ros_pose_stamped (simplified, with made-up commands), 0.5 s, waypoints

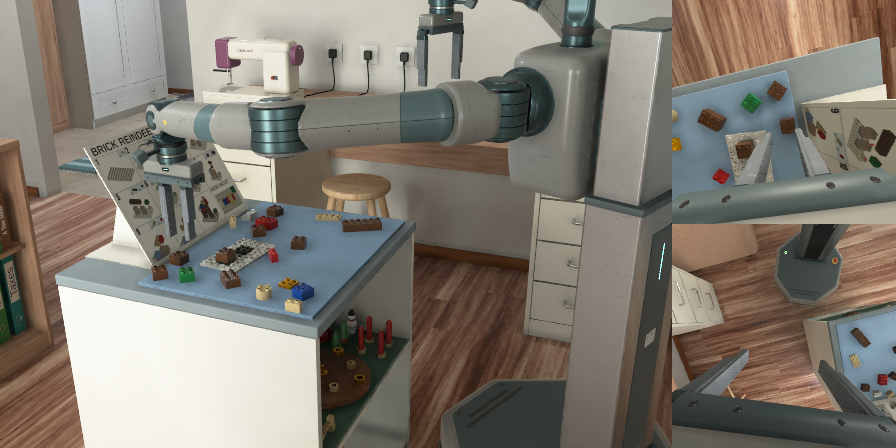R 507 -127 330, 0 0 -100, 0 100 0, 128. L 614 634 81, -1 -2 -100, 95 30 -1, 41. Camera -719 1439 685, 67 -65 -36, -70 -72 -2
right_pose: {position: {x: 0.5072, y: -0.1267, z: 0.3298}, orientation: {x: 0.000, y: -1.000, z: 0.001, w: 0.001}}
right_gripper: {position: 0.1280}
left_pose: {position: {x: 0.6145, y: 0.6339, z: 0.0815}, orientation: {x: 0.590, y: 0.807, z: -0.008, w: 0.002}}
left_gripper: {position: 0.0413}

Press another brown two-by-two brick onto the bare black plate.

right_pose: {position: {x: 0.5069, y: -0.1270, z: 0.3297}, orientation: {x: 0.000, y: -1.000, z: 0.000, w: 0.001}}
left_pose: {position: {x: 0.6217, y: 0.6405, z: 0.0566}, orientation: {x: 0.588, y: 0.809, z: 0.001, w: 0.000}}
